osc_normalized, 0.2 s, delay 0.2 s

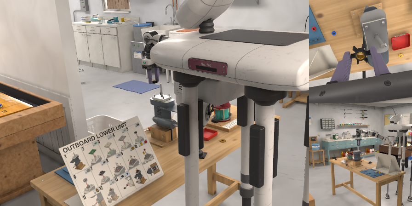R 751 -240 362, 0 0 -100, 5 -100 0, 37. Base. Camera -610 892 858, 73 -60 -33, -65 -75 -7

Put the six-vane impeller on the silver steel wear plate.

[0.003, -0.045, -0.043, 0.000, 0.000, 0.000, 0.36, 0.000, 0.000, 0.000]
